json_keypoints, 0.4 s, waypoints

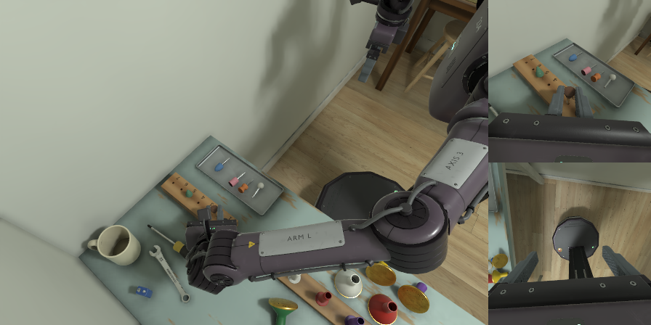R 304 46 1092, 0 0 -100, 0 -100 0, 110. L 506 519 900, 41 -71 -57, -87 -50 0, 18. Camera 313 743 1611, 23 -46 -85, -89 -46 1
{"right": {"points": [304.7, 46.2, 1212.2, 304.4, 110.9, 1092.0, 304.5, -19.1, 1092.4]}, "left": {"points": [456.9, 604.5, 968.5, 490.0, 509.6, 900.2, 522.9, 528.5, 900.4]}}

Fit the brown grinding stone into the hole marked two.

{"right": {"points": [303.9, 45.8, 1212.5, 303.7, 110.5, 1092.3, 303.7, -19.5, 1092.7]}, "left": {"points": [456.7, 603.7, 966.9, 497.6, 513.5, 898.5, 515.1, 523.6, 898.6]}}
